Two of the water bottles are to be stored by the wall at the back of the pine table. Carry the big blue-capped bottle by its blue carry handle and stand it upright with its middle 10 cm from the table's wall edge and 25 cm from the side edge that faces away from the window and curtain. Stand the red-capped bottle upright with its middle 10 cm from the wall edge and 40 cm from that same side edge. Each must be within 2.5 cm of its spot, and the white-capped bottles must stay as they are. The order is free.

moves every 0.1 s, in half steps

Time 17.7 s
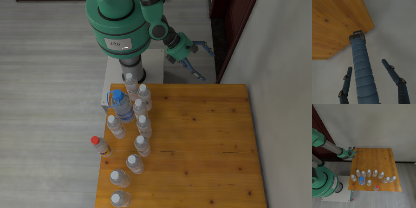C565 R546707387567572484502520598128e464540446

hold
R492498494501500502500
R477496488499502504493
R456494474498502507500
R434494462499504511492
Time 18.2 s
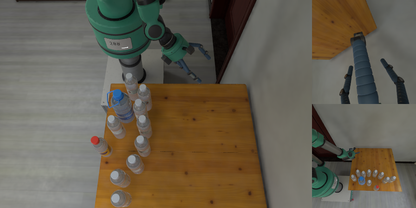C565 R539706383565574482503521598118e462538446

R419492450499506515500
R410492447499506517495
R407490445499506517500
R406492442498506520495
R407490444498506520500
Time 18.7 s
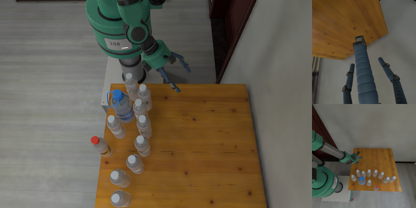C565 R515704369552583479504523597105e455532444

R405490444498508520495
R404490442498508520500
R407490444498506520495
R407492444498506520500
R407490444498506520495
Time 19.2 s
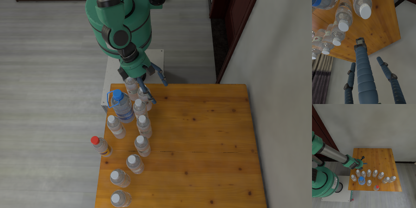C565 R489701354538589475506525597092e449528440

R405490444498508520500
R404492442498508520495
R405490444498506520500
R405488444498506520495
R405490444498508520500
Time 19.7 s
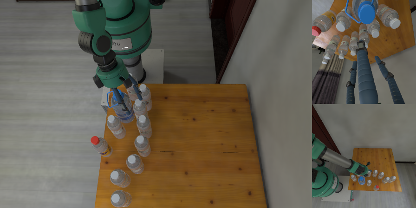C565 R464698339522593472507527596079e444526436

R405490444498508520495
R405492444498506520500
R406496442498506520495
R406506442498508520500
R408518443498508520500
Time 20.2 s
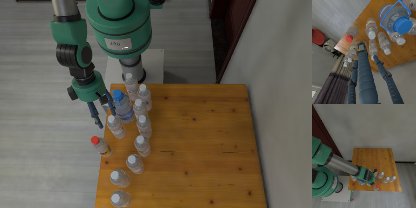C565 R439698324506595470508529595069e439528428

R422536447499506515500
R439556454498504513500
R461560468
R482548483497502505497
R494528494
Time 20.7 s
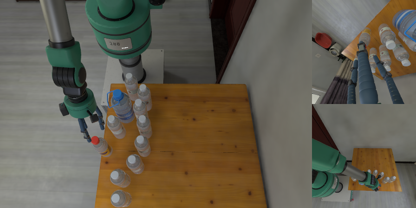C565 R427711315498595470508530595069e435536412

R499512496
hold
hold
hold
hold
R500514494500500500493
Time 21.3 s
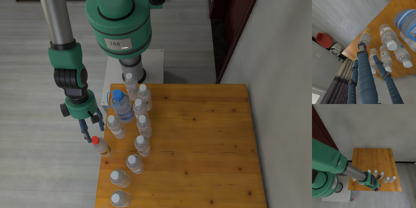C565 R427711315498595469508531595066e435537411

R498532488501500502484
R496552480
R496558480
R496552482
R498536488
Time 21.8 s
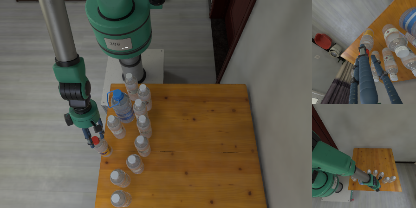C565 R426724310497595470508530595050e434545399

R500516494
R499506498
hold
R501498502500500500460
R500500500500500500460
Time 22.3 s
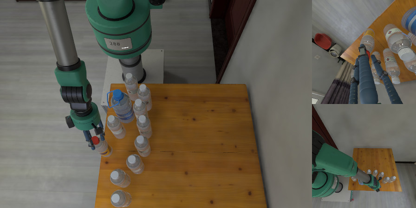C565 R426726309497595469508531595050e434546397

R500500500500500500460
hold
R500498500500500500460
hold
hold
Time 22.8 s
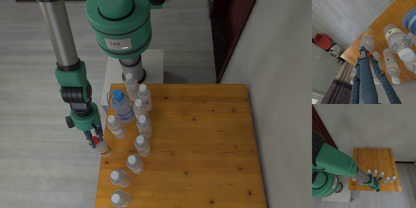C565 R426726309497595469508531595034e434546397

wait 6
R500496500
hold
hold
R500480500
R500462500
R501434502
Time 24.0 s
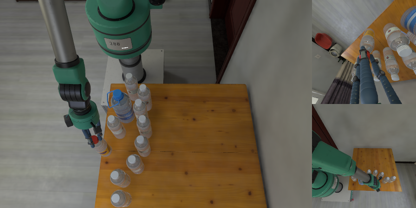C565 R426721309497595469508531595034e434544400

R501414502
R500402500
R500408500
R500430500
R500450500
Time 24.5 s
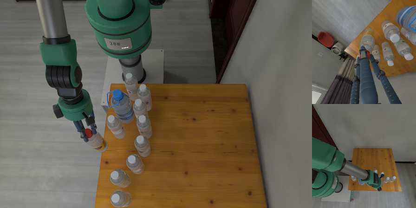C565 R426700309497595469508531595034e436534415

R500474500
R500490500
hold
hold
R500480500
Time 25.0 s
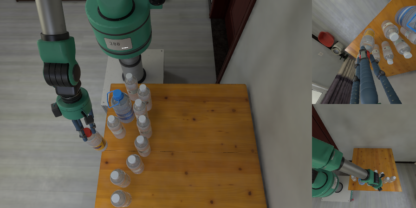C565 R426698309497595470508531595034e436533417

R500458500
R501430502
R500408500
R502394499
R506388500
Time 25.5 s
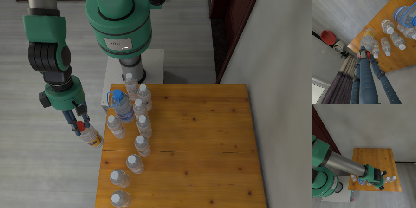C565 R427677309497595469508531595034e437527430

R519390500500498500500
R534392500500494500500
R556406499500492500500
R578428501501490497500
R596458499501486497500
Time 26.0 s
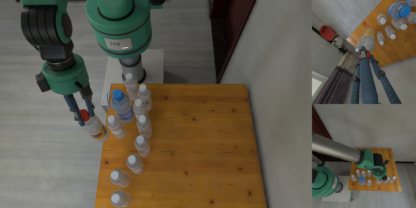C565 R441653309499595469502531595034e441522444

R606484498499484498500
R613504498499484498500
R613512500499484498500
R611516500499484498500
R611522498499484498500
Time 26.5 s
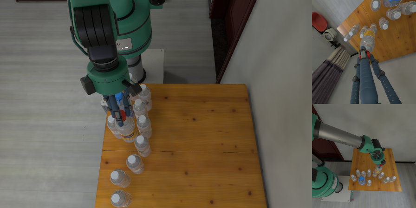C565 R470656309502595469488531594034e447523442

R609526499501484497500
R607532500501484497500
R608534502499484498500
R607536500499484498500
R606538498499484496500
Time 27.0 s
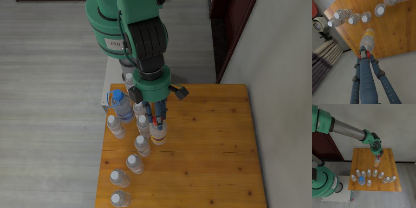C565 R499665308506595470475530592034e457527433

R603542501499486496500
R603542501499486498500
R605542500501484497500
R604542498501484497500
R603542501499486498500
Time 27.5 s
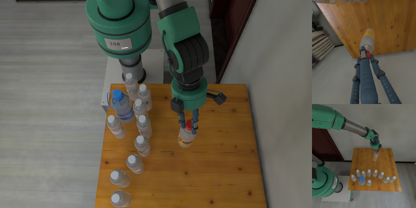C565 R526677308511595472463530588034e469533423

R603540501497486499500
R603542501499484498500
R602542499499484498500
R604544498499486496500
R605542500499486496500
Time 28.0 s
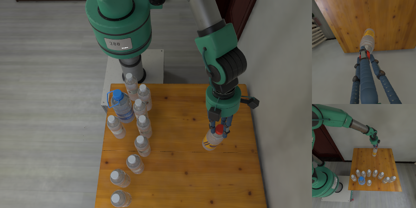C565 R554689308514595473452530582034e484543414

R603540501499486498500
R603542501499484498500
R601544500499484498500
R594548499499486498500
R588552499499488498500
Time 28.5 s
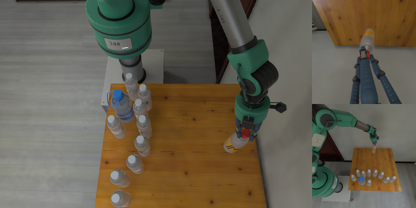C565 R581702308517596476441530575034e500555407

R578558501499490496500
R567564500499490496500
R549570501499492498500
R534570500499494498500
R517560501
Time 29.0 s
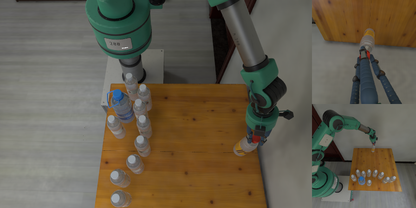C565 R595720308520595477436530571034e512569400

R506544500
R500528500
R498518501
R498506501
Re506496494
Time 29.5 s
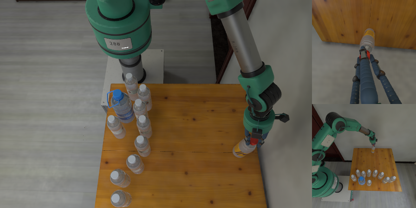C565 R595726308521595477437531571034e514574398

hold
Re506496494
hold
hold
R500504500500500500526
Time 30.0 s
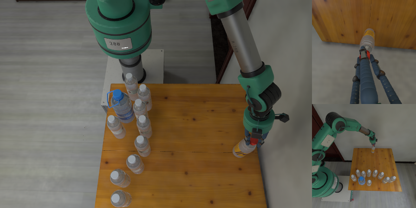C565 R595726308521595477437531571034e514574398

hold
hold
hold
hold
hold
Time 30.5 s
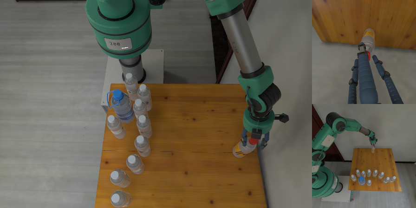C565 R595727307521595477437531571060e515574397

hold
hold
hold
R497482503
R494460506
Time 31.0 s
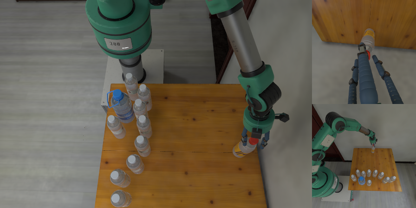C565 R595725308521595477437531571060e514573398

R483432514
R470420518500500500497
R445420524
R421436527501498502495
R402464529
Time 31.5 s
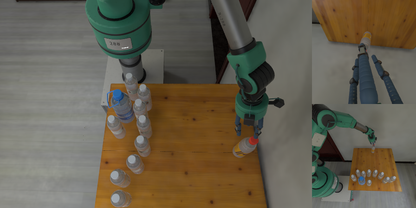C565 R581706314521595476436532570055e503557407

R393484528503498501500
R389494527502498499500
R389494527500498500496
R390496529
R391496526501498502497
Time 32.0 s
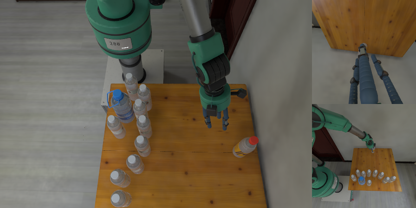C565 R551704321523594476435533569049e486545414

R389496527
R389494527500496500500
R391494526500494500500
R391494526500492500496
R391496526499490498500
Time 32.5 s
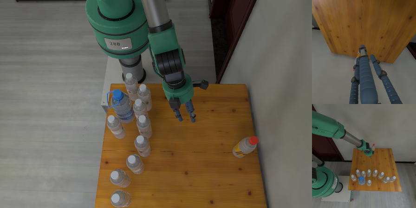C565 R521703328526594477432535565044e469537421

R391496526499486496497
R391496526496482495500
R391494528496478493500
R391494528495476491500e439494526
R393496528495472491496
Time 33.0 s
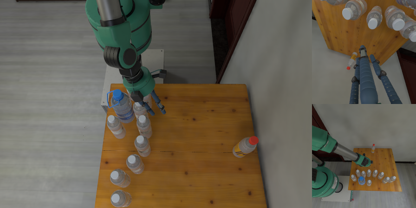C565 R492701336538590479424543549038e452535429

R393496528493470492500
R391492526493470492497
R391494528495470491500
R391496528495470491500
R391496528495470491500
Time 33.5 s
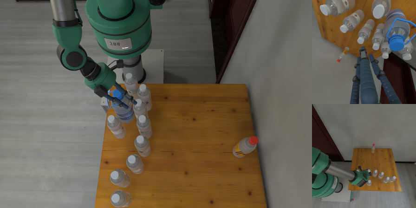C565 R463700343552584485419554524034e436536432

R393496528495470491496
R391498528495470491500
R392498530495470491497
R392504530494468489500
R396516529494468489500
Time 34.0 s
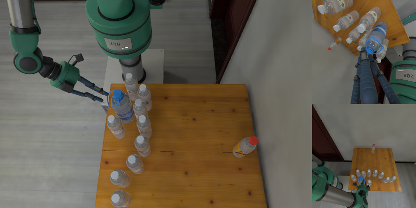C565 R434699351564577495423564498027e420541428

R416542527498470492500
R440562523498476494500
R473562515499484496500
R496548508
R505526503
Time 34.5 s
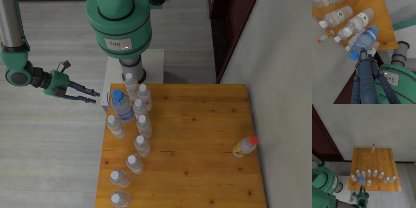C565 R424712355568573503428567485027e407551416

hold
hold
hold
hold
hold
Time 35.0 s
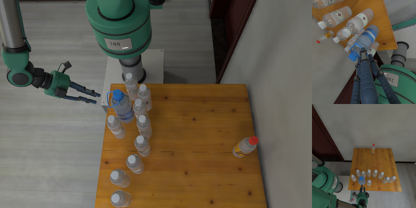C565 R424713355567574503427567485027e407552416

R511508501
R519520500500498500500
R532534500
R538542501500498500500
R534538502
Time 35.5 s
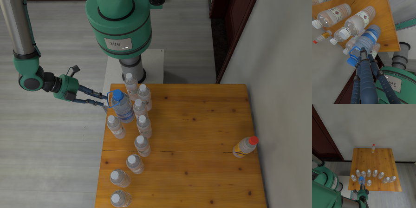C565 R431721355567574505427567484027e409555411

R525528500
R518520503
R515516501
R508508499
R503502501
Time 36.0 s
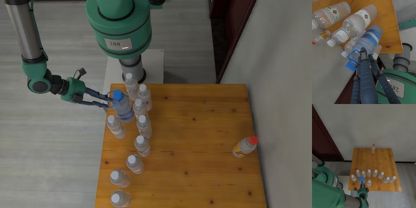C565 R435725356567574505427567484027e410558408

R501500502500500500473
hold
hold
hold
hold
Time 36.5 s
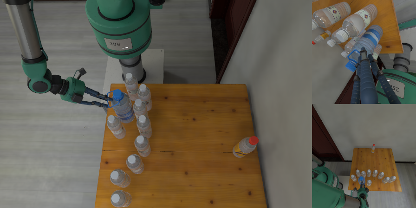C565 R435725356567574505428567484022e410558408

hold
hold
hold
hold
hold
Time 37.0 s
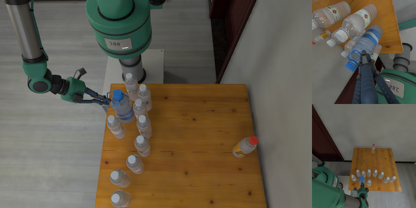C565 R435725356567574505427567484007e410558408

R497488499499500504500
R495474497498500507500
R497458499497500511500
R502448499496500514500
R513440502497500516500
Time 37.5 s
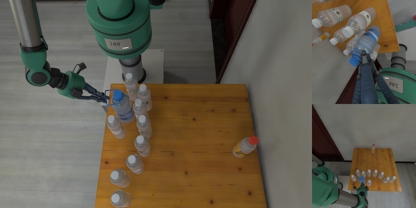C565 R435716356559580502421559482008e415550416

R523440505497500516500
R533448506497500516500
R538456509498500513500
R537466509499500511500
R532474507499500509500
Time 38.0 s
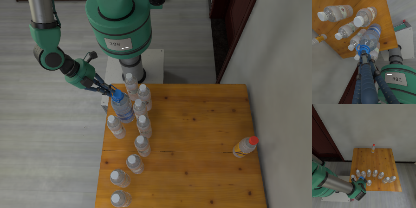C565 R444705358547589500413546481009e428538432

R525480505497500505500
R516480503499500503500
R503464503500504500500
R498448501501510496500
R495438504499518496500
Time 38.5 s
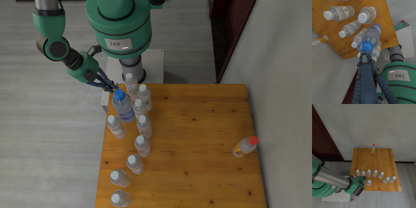C565 R446697358544590497411543485010e432534440

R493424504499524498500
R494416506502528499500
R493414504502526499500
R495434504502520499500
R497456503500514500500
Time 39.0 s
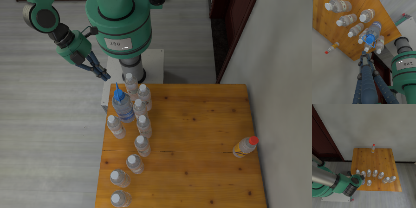C565 R445677360542590487410543505002e436527461

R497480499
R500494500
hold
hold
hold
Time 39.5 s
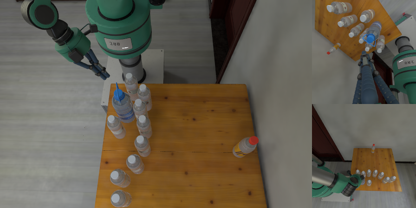C565 R445675359542590486410543507002e437526464

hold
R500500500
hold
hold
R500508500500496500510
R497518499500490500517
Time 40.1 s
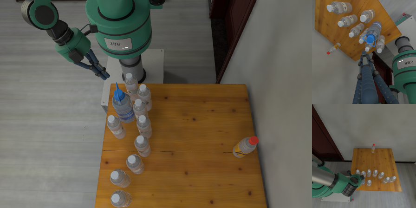C565 R445676359542590487410543506002e437526463

R495532497502482499500
R495542497500476500530
R495548497500472500500
R496546499501472502508e485514440
R496534499501480502500e490510455
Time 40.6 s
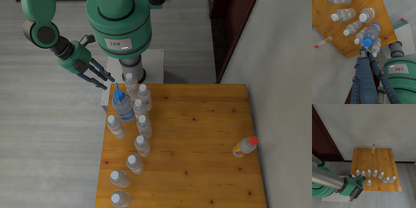C565 R443687359544590497411543486038e433530448

R497522499498486501500e493508473
Re498504488
hold
hold
hold
